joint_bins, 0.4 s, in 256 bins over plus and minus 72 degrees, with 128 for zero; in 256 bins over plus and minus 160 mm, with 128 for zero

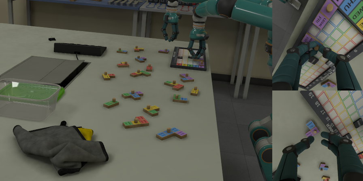R joints 115 66 -77 68 97 -91 -113, 638 -298 88, 0 0 -100, -78 62 1, 16, tips 0 -17 146, 12 16 147, -12 16 147. L joints 134 14 -96 66 -69 75 107, 487 -159 41, -2 -2 -100, 86 52 -3, 2, tips 0 10 146, 12 -10 147, -12 -8 147. Torso joints 332. Base. Camera 615 1740 539, 9 -93 -36, -99 -12 7

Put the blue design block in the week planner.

128 128 128 128 128 128 128 34 128 128 128 128 128 128 128 128 128 127 128 128 128 128 127 128 0 128 128 128 128 128 128 128 128 128 128 128 128 128
